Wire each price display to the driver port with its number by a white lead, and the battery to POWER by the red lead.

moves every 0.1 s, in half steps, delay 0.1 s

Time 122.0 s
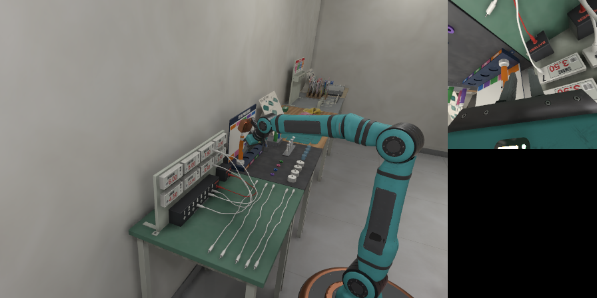C523 R536649601469583547417500444024

R584460462496546498500
R580468465498546499500
R573480470498546499500
R562498476496546498500
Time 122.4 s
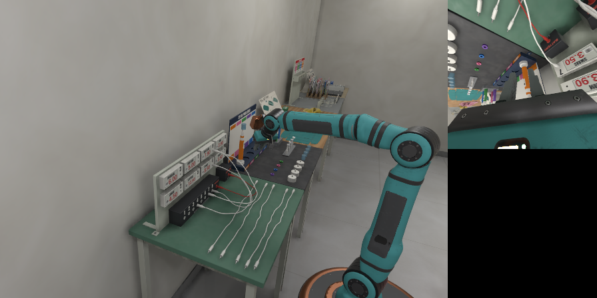C523 R548644596481584551406500466024

R550516483496546498500
R536536493495546497500
R526556501494546499500
R516570508492546498500
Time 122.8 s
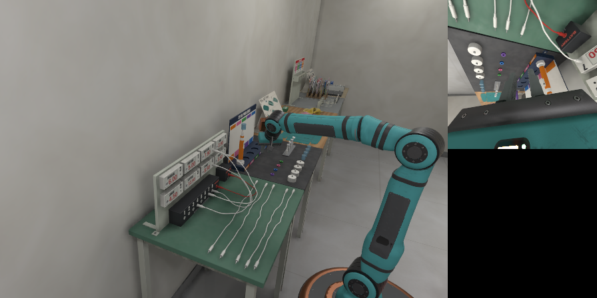C523 R557649593498585552400500496024

R509576509491546500500
R502578510491546500500
R493578510490544502500
R486580511490540502500
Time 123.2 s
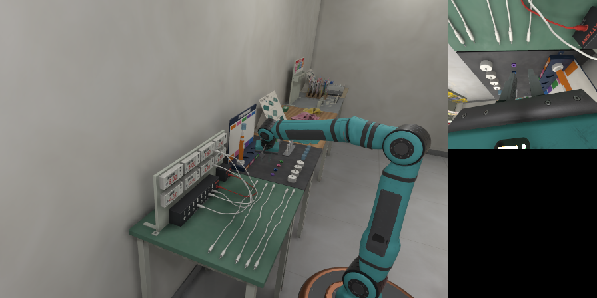C523 R558661595509588547402500520024

R477582511490534502500
R473584511492524503500
R473578511495514502500
R476568509497508501500
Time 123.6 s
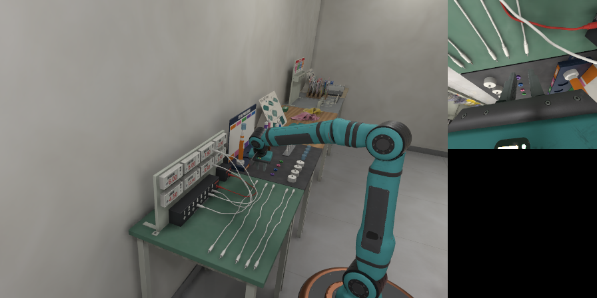C523 R553677598517590539408500539024

R481554507
R487538505
R495520502
hold
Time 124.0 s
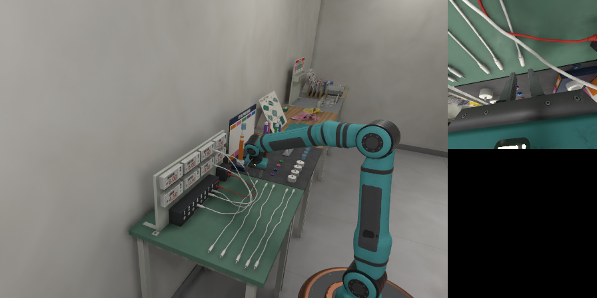C523 R550685599518591539409500541024

R501498498
hold
hold
R501512498
R503526499500498500500
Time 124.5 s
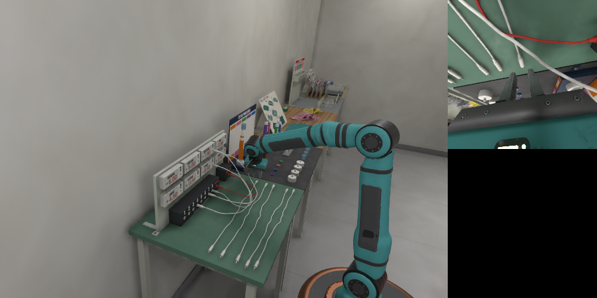C523 R550686599517591539409500541024

R503538499
R503538499
R501534498
R501526498
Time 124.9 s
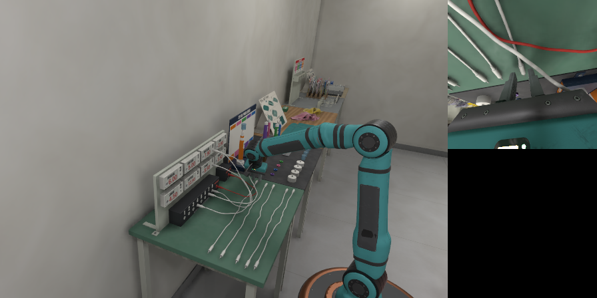C523 R550692599517591539408500540024

hold
R501504498
hold
hold
R502498496500500500476
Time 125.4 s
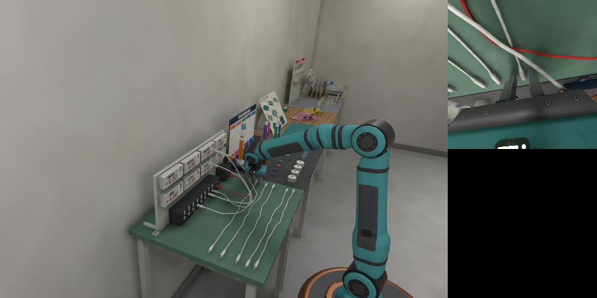C523 R550695599517591539408500540024

hold
hold
R501496498
R508488502
R520470505
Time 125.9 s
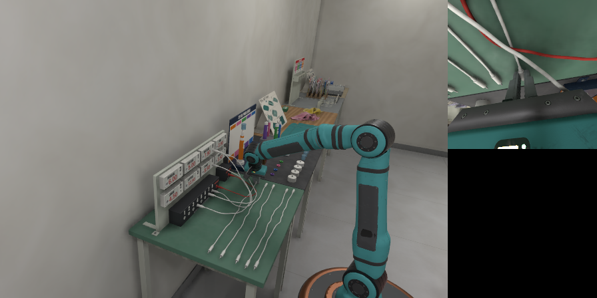C523 R550695599517591539408500540009

R542462504502496501500
R572462498502490501500
R593466480502480501500
R602460457500472500500
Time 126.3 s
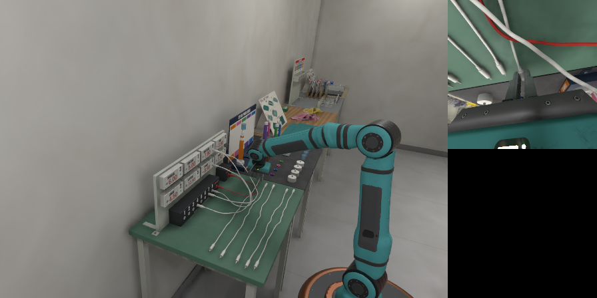C523 R558690600515591540407500537009

R592452430500464500500
R578446413500460500500
R566442401500460500500
R560440395500460500500
